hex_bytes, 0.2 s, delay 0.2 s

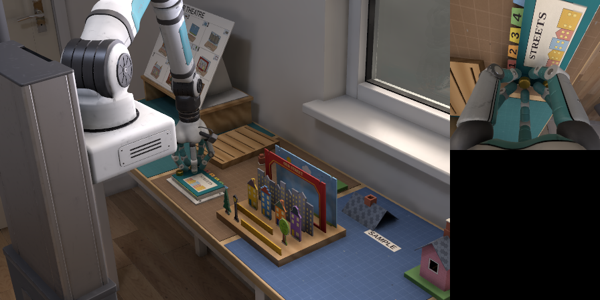R -140 890 1687, 0 100 0, -98 0 19, 33, tips 0 -24 146, 23 -7 146, 14 20 147, -14 20 146, -23 -7 147. Base. Camera 929, -2 45 89, 100 5 0

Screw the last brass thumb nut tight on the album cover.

80180280C7FF804308CB2800800800800800800800800800800800800800800800800800800
